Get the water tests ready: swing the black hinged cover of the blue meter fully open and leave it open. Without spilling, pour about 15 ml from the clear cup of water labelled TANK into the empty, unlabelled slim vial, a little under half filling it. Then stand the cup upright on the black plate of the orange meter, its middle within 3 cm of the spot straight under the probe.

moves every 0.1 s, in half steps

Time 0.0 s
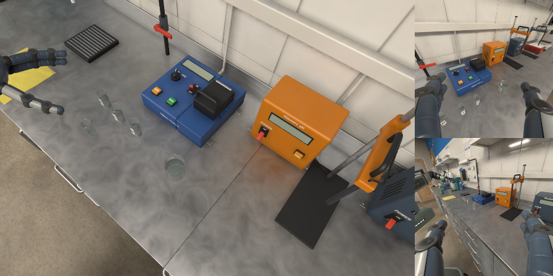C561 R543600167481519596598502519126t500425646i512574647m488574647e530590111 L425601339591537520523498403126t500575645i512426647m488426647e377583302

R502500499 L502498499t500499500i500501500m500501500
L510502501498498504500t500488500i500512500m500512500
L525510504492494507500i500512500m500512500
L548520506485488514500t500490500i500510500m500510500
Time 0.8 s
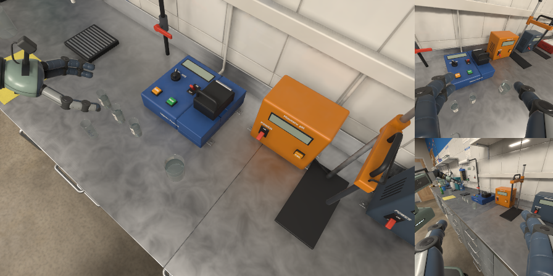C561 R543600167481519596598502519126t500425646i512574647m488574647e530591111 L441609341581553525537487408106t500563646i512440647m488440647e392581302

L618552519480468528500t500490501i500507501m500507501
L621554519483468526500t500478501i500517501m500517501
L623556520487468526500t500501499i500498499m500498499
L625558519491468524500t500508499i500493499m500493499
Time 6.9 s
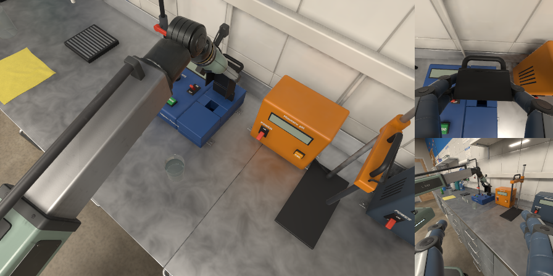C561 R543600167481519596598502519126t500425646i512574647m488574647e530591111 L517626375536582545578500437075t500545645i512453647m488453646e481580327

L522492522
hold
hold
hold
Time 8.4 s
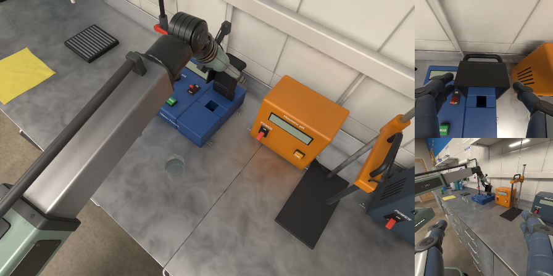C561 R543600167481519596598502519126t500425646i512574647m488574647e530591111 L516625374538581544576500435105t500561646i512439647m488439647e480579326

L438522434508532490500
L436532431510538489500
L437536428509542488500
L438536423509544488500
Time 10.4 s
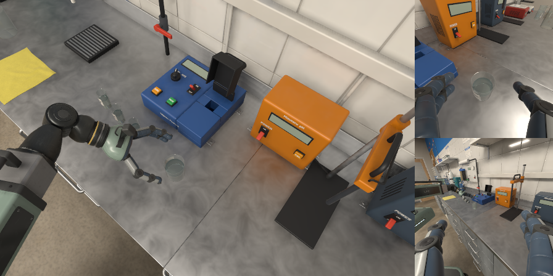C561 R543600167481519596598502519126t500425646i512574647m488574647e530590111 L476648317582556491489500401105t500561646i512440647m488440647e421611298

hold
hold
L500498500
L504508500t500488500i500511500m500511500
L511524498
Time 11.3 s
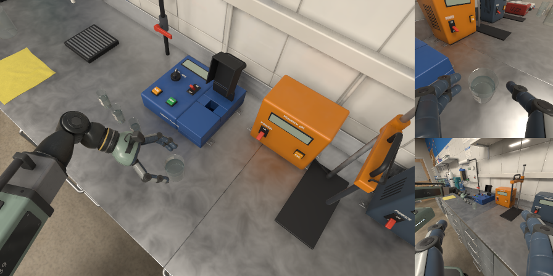C561 R543600167481519596598502519126t500425646i512574647m488574647e530590111 L479657317582556491489500401079t500548646i512453647m488452647e424617298

L526554496t500501500i500505500m500505500
L524550497t500498500i500503500m500503500
L517538497m500502500
L511522498t500490500i500507500m500506500
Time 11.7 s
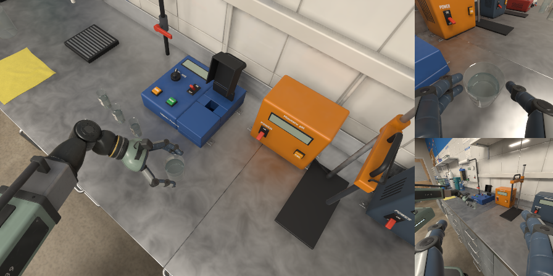C561 R543600167481519596598502519126t500425646i512574647m488574647e530590111 L483665317582556491489500401075t500547646i512456647m488455647e427624298

Lt500499500i500502500m500502500
Lt500493499i500506499m500506499
Lt500502500i500497500m500498500
Lm500497500
hold
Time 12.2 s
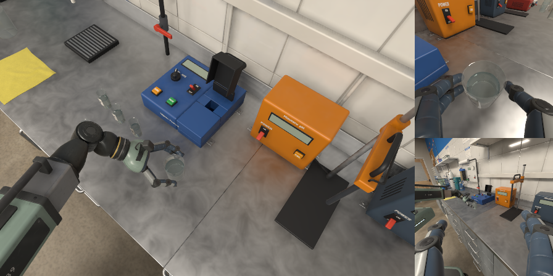C561 R543600167481519596598502519126t500425646i512574647m488574647e530590111 L483665316582556491489500401070t500544646i512457647m488457647e427625298

Lt500495500i500505500m500505500
Lt500495500i500505500m500505500
Lt500495500i500505500m500505500
Lt500495500i500505500m500505500
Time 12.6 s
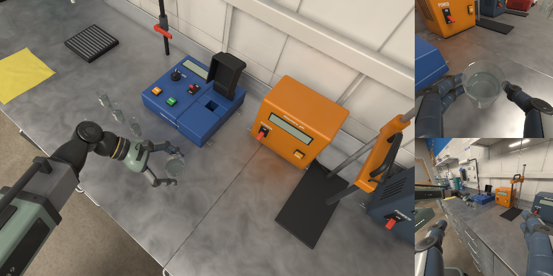C561 R543600167481519596598502519126t500425646i512574647m488574647e530590111 L483665316582556491489500401061t500540646i512461647m488461647e427625298

Lt500495500i500505500m500505500
Lt500495500i500505500m500505500
Lt500495500i500505500m500505500
Lt500495500i500505500m500505500
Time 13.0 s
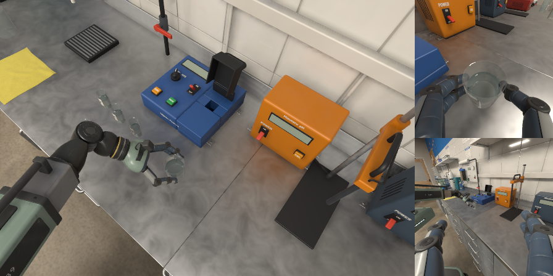C561 R543600167481519596598502519126t500425646i512574647m488574647e530590111 L483665316582556491489500401051t500535646i512467647m488466647e427625298

Lt500500499i500505500m500500499
Lt500497499i500502499m500502499
Lt500492498i500504499m500506499
Lt500487497i500507498m500509499
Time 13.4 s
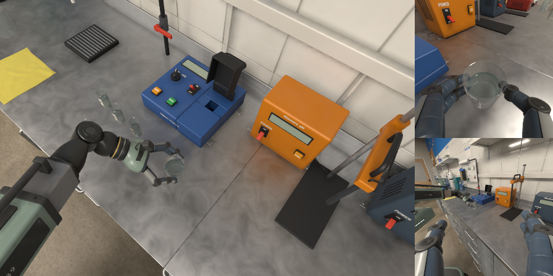C561 R543600167481519596598502519126t500425646i512574647m488574647e530590111 L483665316582556491489500401050t500534645i512468647m488467646e427625298

L499494498i500508499
L497482499t500488498m500509499
L488468500500498500500i500508498
L467464503501492502500t500489498
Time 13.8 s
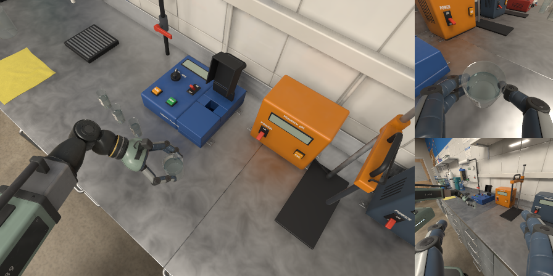C561 R543600167481519596598502519126t500425646i512574647m488574647e530590111 L482663317582556491490500401049t500533645i512468647m488466647e427623298

L439466503500486504500i500509498m500510498
L409470507500482512500
L387472509500478519500
L373470513499474526500
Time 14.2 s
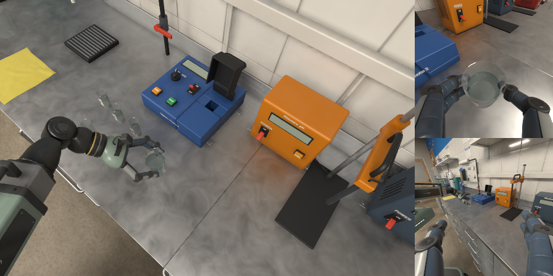C561 R543600167481519596598502519126t500425646i512574647m488574647e530591111 L468658318579562500500500400049t500533645i512468646m488467647e418617294

L364470513498472529500
L359468516498472532500
L358470519496474533500
L358470523495474535500
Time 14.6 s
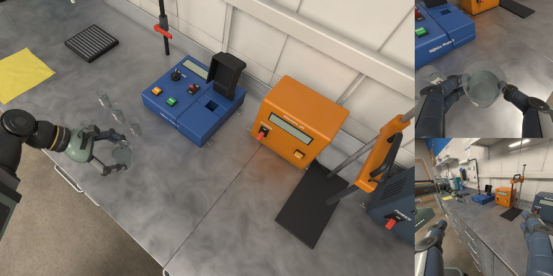C561 R543600167481519596598502519126t500425646i512574647m488574647e530591111 L448654321568572509513500401049t500533645i512468646m488467647e406608290

L360472527494474536500
L361474536491474536500
L364480545491474536500
L373490556490474534500
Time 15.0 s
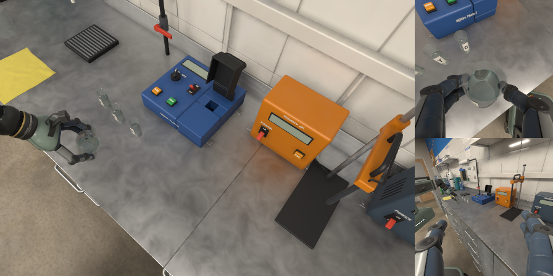C561 R543600167481519596598502519126t500425646i512574647m488574647e530591111 L423651327549586515529500404049t500533645i512468646m488467647e396599292

L386498563490476529500
L406506565491478524500
L426510563492482518500
L447512552495486515500
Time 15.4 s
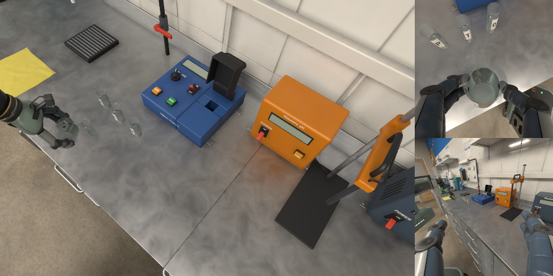C561 R543600167481519596598502519126t500425646i512574647m488574647e530591111 L407652338536592515540499408049t500533645i512468646m488467647e390597302

L463510540497490511500
L478506525
hold
hold
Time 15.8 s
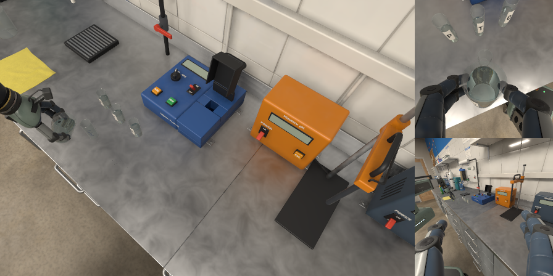C561 R543600167481519596598502519126t500425646i512574647m488574647e530590111 L403653342532593515543500410049t500533645i512468646m488467647e388597308

hold
L502498499
hold
hold
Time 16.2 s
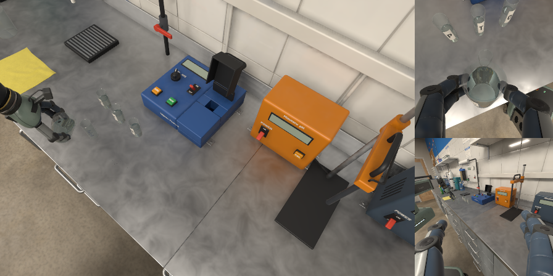C561 R543600167481519596598502519126t500425646i512574647m488574647e530590111 L403654342532593516543500410049t500533645i512468646m488467647e388597308

hold
L503498498
hold
hold
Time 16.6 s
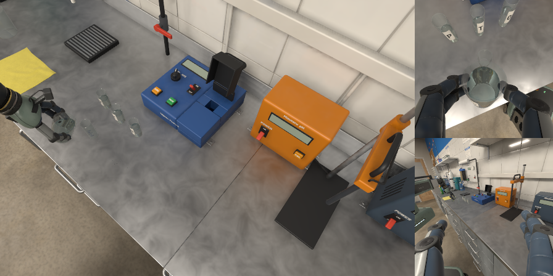C561 R543600167481519596598502519126t500425646i512574647m488574647e530590111 L404654342532593516543500410049t500533645i512468646m488467647e388597308

hold
hold
hold
hold
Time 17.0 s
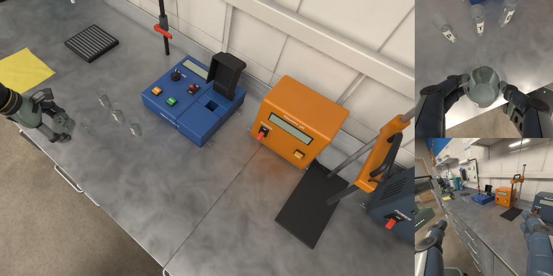C561 R543600167481519596598502519126t500425646i512574647m488574647e530590111 L404654342532593516543500410049t500533645i512468646m488467647e388597308

hold
hold
L502498499498500501500
L504502500497500506500
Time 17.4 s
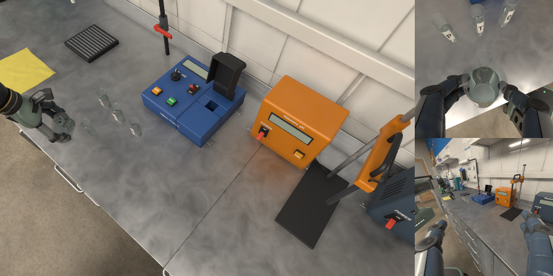C561 R543600167481519596598502519126t500425646i512574647m488574647e530590111 L404654342532594515543500410049t500533645i512468646m488467647e388597308

L508504502494500513500
L510502506491498519500
L512498505488498523500
L513494506487498526500
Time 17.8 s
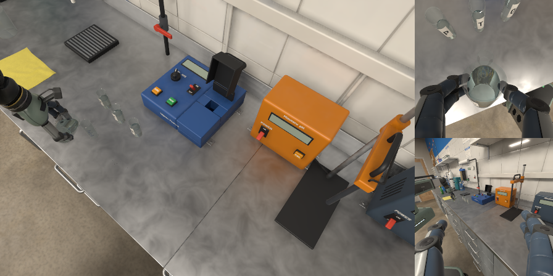C561 R543600167481519596598502519126t500425646i512574647m488574647e530590111 L405655343522597511544500410049t500533645i512468646m488467647e393596311

L512492505487498529500
L509492504486500531500
L508490502484500532500
L505492501487500526500
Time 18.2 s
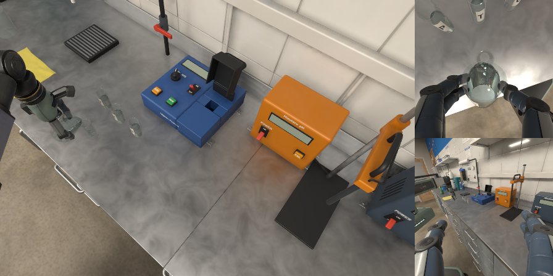C561 R543600167481519596598502519126t500425646i512574647m488574647e530590111 L406654343505600503544500410049t500533645i512468646m488467647e402594316

L503494501490500518500
L502496499494500510500
L501496497497500506500
L502496499499500505500
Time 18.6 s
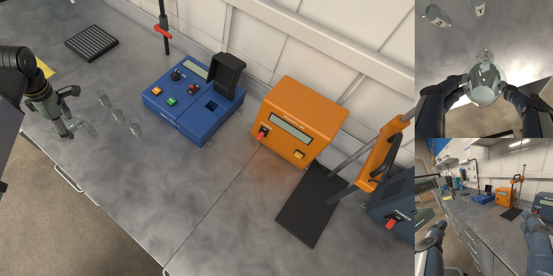C561 R543600167481519596598502519126t500425646i512574647m488574647e530590111 L406653343499600499544500410049t500533645i512468646m488467647e406594318

L502496499499500505500
L502496499499500505500
L502496499498500504500
L502496499498500504500
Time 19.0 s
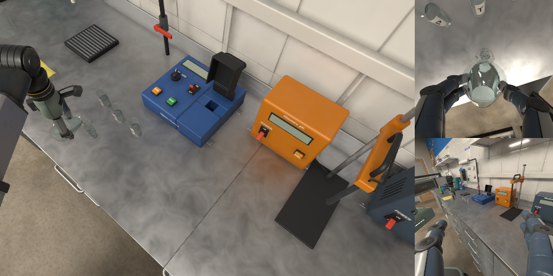C561 R543600167481519596598502519126t500425646i512574647m488574647e530590111 L406653343496600498544500410049t500533645i512468646m488467647e408594319

hold
L499500498506500490500
L496504498513500474500
L492508495517500462500
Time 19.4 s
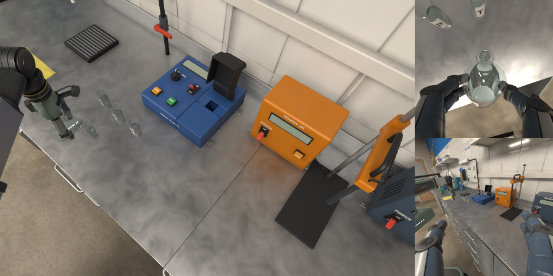C561 R543600167481519596598502519126t500425646i512574647m488574647e530590111 L406654343503600501544500410049t500533645i512468646m488467647e406594318

L491508493521500457500
L489508493521500457500
L487504494521500457500
L488502495520500460500
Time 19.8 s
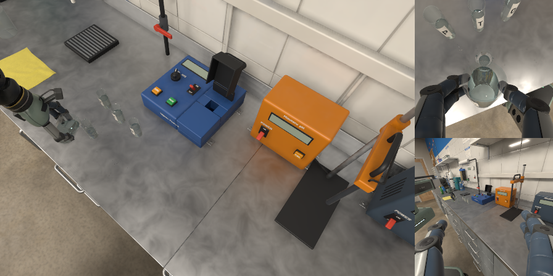C561 R543600167481519596598502519126t500425646i512574647m488574647e530591111 L405655342527596512544499410049t500533645i512468646m488467647e393597311

L491498496517500466500
L495498496512500477500
hold
hold
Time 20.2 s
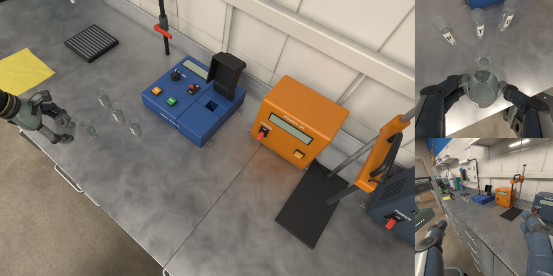C561 R543600167481519596598502519126t500425646i512574647m488574647e530590111 L404655342539590518544499410049t500533645i512468646m488467647e386600306

hold
hold
hold
hold
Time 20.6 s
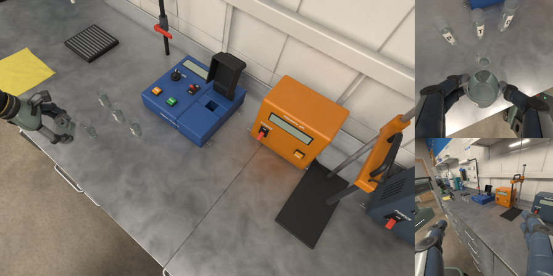C561 R543600167481519596598502519126t500425646i512574647m488574647e530590111 L404655342539590518544499410049t500533645i512468646m488467647e385600306

hold
hold
hold
hold
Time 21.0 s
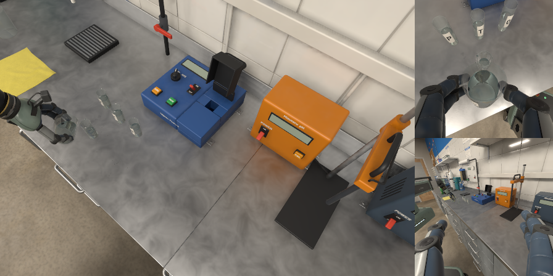C561 R543600167481519596598502519126t500425646i512574647m488574647e530590111 L404655342539590518544499410049t500533645i512468646m488467647e385600306

hold
hold
hold
hold
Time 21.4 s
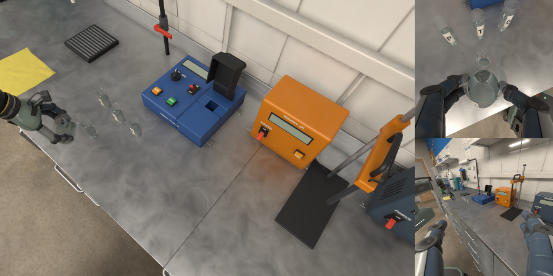C561 R543600167481519596598502519126t500425646i512574647m488574647e530590111 L404655342539590518544499410049t500533645i512468646m488467647e386600306

hold
hold
hold
hold
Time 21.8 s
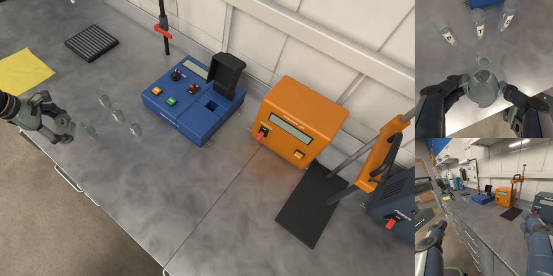C561 R543600167481519596598502519126t500425646i512574647m488574647e530590111 L404655342539590518544499410049t500533645i512468646m488467647e386600306

L502496499
L504488491502502496500
L510478482506504490500
L526470469509508483500
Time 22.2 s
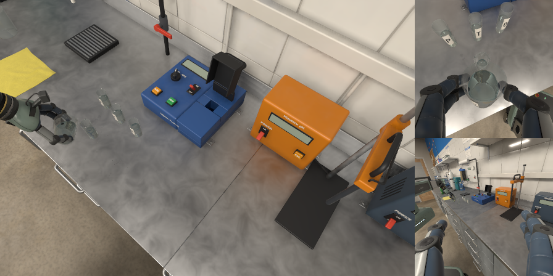C561 R543600167481519596598502519126t500425646i512574647m488574647e530590111 L405654341541589519543499410049t500533645i512468646m488467647e385600305

L545466457510512478500
L570464449511516475500
L592466443511518472500
L611470444511522472500
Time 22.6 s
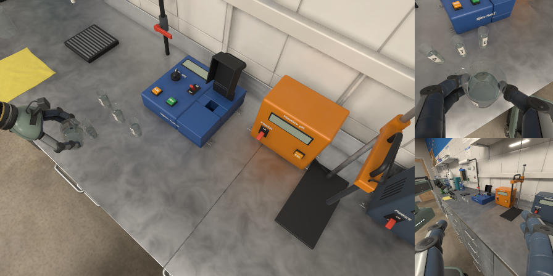C561 R543600167481519596598502519126t500425646i512574647m488574647e530590111 L417648333555581520535500406049t500533645i512468646m488467647e387599297

L622476447509522472500
L630484456508522474500
L634492463505520476500
L636500471505516481500
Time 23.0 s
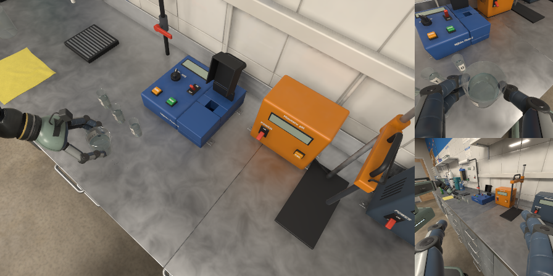C561 R543600167481519596598502519126t500425646i512574647m488574647e530590111 L438646326568572516523500403049t500533645i512468646m488467647e397601291

L637506477503514482500
L638512481504512486500
L639516483502512487500
L638518481501510490500
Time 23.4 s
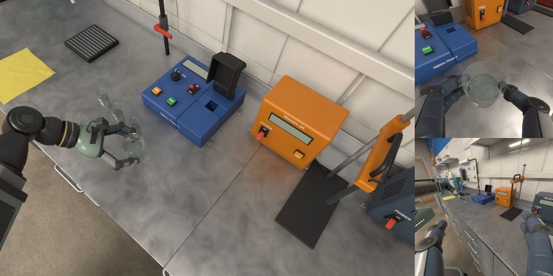C561 R543600167481519596598502519126t500425646i512574647m488574647e530590111 L460648322574566512516500401049t500533645i512468646m488467647e411605290

L637520480502508492500
L637520477500506493500
L637520472501506495500
L636520466
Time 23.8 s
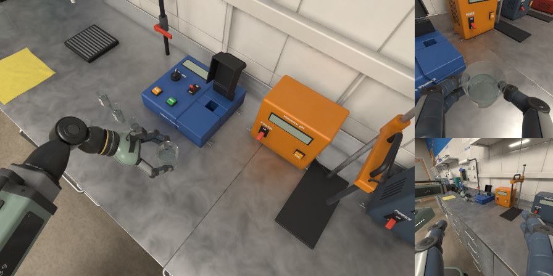C561 R543600167481519596598502519126t500425646i512574647m488574647e530590111 L482652319577563509513499401048t500533645i512468646m488467647e426610289

L635518462502504496500
L632518457
L631516455501502497500
L631514450501502497500
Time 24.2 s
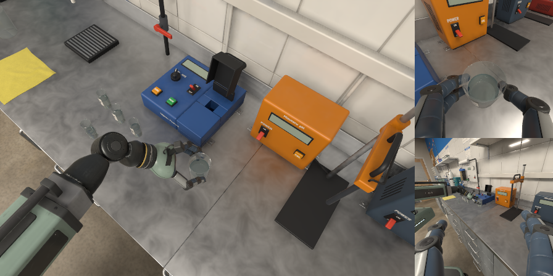C561 R543600167481519596598502519126t500425646i512574647m488574647e530590111 L504655312578562509511500401048t500533645i512468646m488467647e443613285

L630512449
L631512446
L631510446
L631508446
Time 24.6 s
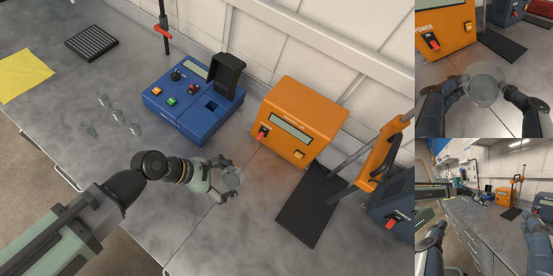C561 R543600167481519596598502519126t500425646i512574647m488574647e530590111 L525657303578562508511500401048t500533645i512468646m488467647e459615280

L631506446
R500498500 L631504446
L632502448
L631502450
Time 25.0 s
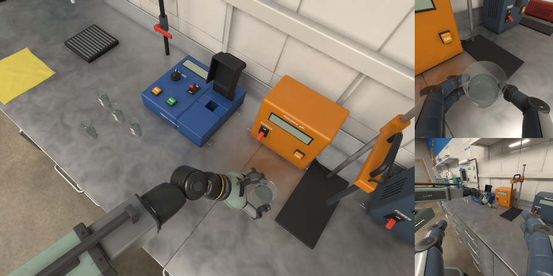C561 R543600167481519596598502519126t500425646i512574647m488574647e530590111 L546658295578562508511500401048t500533645i512468646m488467647e477616274

L630502453
L624504454
L616506460
L599510467
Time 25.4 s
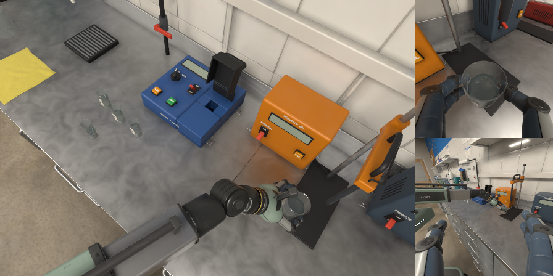C561 R543600167481519596598502519126t500425646i512574647m488574647e530590111 L566659288578562508511500401048t500533645i512468646m488467647e495617270

L580514474
L557518483
L538520489
L520514495
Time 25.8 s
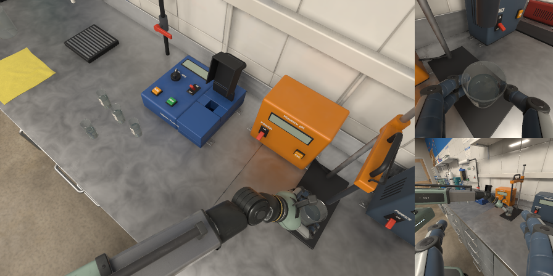C561 R543600167481519596598502519126t500425646i512574647m488574647e530590111 L575663285578562508511500401048t500533645i512468646m488467646e506620268

hold
hold
hold
hold
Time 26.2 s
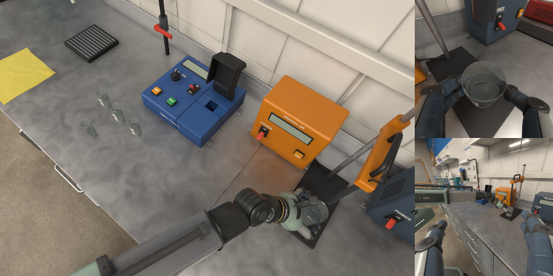C561 R543600167481519596598502519126t500425646i512574647m488574647e530590111 L576663285578561508511500401048t500533645i512468646m488467646e507621267

L500500500
L498500501
hold
L498500501
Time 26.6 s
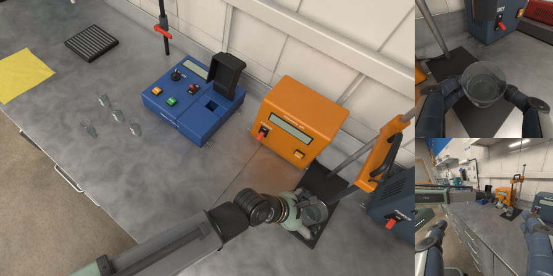C561 R543600167481519596598502519126t500425646i512574647m488574647e530590111 L576663285578561508511500401048t500533645i512468646m488467646e507621267

hold
hold
L498500501t500494499i500504499m500505499
L497500499t500499500i500500501m500500501
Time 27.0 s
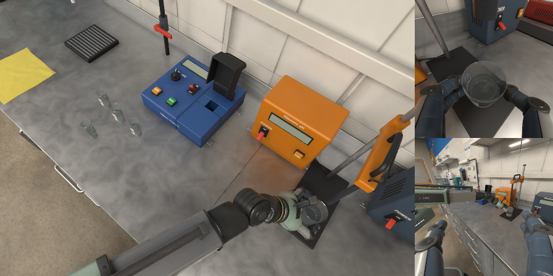C561 R543600167481519596598502519126t500425646i512574647m488574647e530590111 L576663285578561508511500401049t500533645i512468646m488467646e507621268

L496500500t500502500i500498500m500498500
Lt500504500i500496500m500496500
L496500500t500511500i500489500m500490500
L495498499t500523500i500478500m500479500
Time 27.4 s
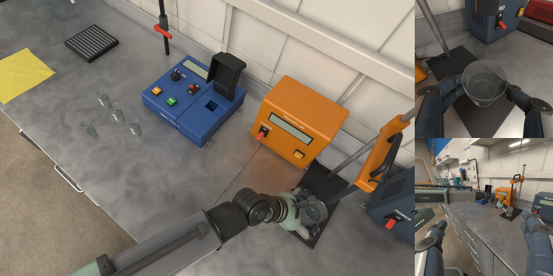C561 R543600167481519596598502519126t500425646i512574647m488574647e530590111 L575664285578562508511500401059t500538645i512463647m488462647e506621268

L489494497t500519500m500482500
L482490497
L470484497
L460478496t500501500
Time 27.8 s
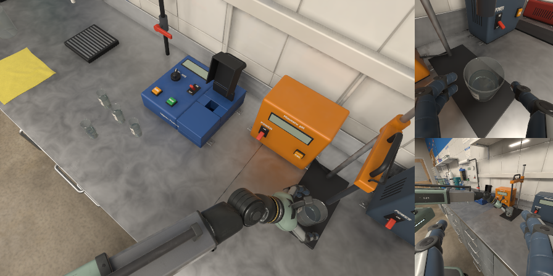C561 R543600167481519596598502519126t500425646i512574647m488574647e530590111 L572662285578562508511500401095t500557646i512445647m488445647e504621267

L448472494
L438468493
L428464492
L422462490
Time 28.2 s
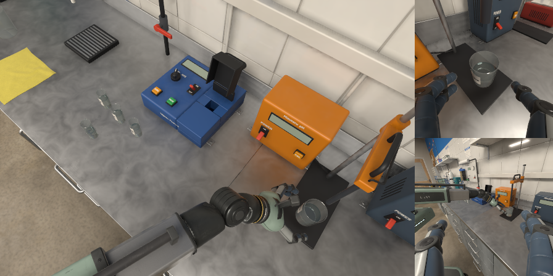C561 R543600167481519596598502519126t500425646i512574647m488574647e530590111 L562657284578561508511500401096t500557646i512445647m488444647e495617265

L423464492
L430466492
L443472494
L456476496
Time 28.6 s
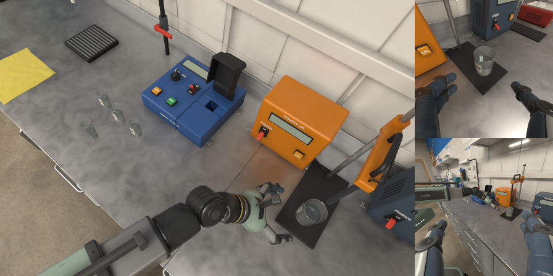C561 R543600167481519596598502519126t500425646i512574647m488574647e530590111 L551652283578561508511500401096t500557646i512445647m488444647e484612263

L472486496
hold
L495496499
hold
